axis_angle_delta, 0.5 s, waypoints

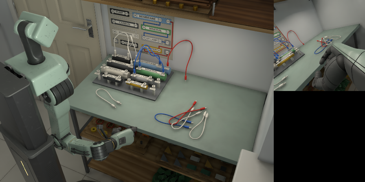R 316 -144 73, 59 64 -49, 74 -67 0, 14, tips 22 33 129, 23 79 130, 8 53 90, -13 48 80. Base. Camera -414 -946 1249, 55 52 -65, 66 -75 -4

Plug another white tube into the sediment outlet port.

position: 15.2 -7.6 0.6; rotation: -0.22 0.88 -0.43 31.6; gripper: 1.4; thumb: 0.0 0.0 0.0; index: 0.0 0.0 0.0; middle: 0.0 0.0 0.0; ring: 0.0 0.0 0.0
base: 0.0 0.0 0.0
